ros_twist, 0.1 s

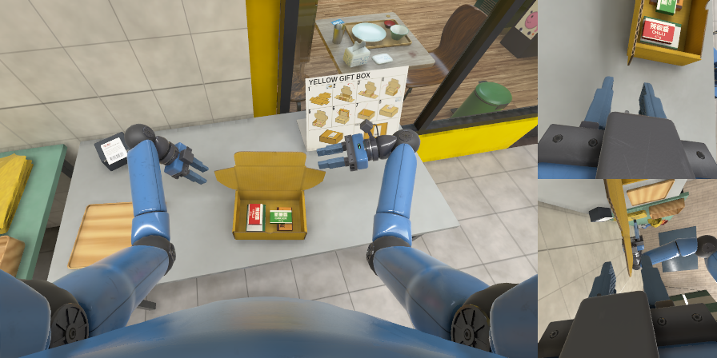R 543 -154 1060, 1 94 -34, -100 1 0, 36. L 542 223 965, 0 -56 -83, -100 0 0, 36. Base. Camera 98 1 1683, 51 0 -86, 1 -100 0

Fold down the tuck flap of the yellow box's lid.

right_twist: {linear: {x: 0.022, y: 0.100, z: 0.003}, angular: {x: 0.00, y: 0.09, z: 0.04}}
right_gripper: {position: 0.036}
left_twist: {linear: {x: 0.000, y: 0.000, z: 0.000}, angular: {x: 0.00, y: 0.00, z: 0.00}}
left_gripper: {position: 0.036}
cmd_vel: {linear: {x: 0.000, y: 0.000}, angular: {z: 0.00}}
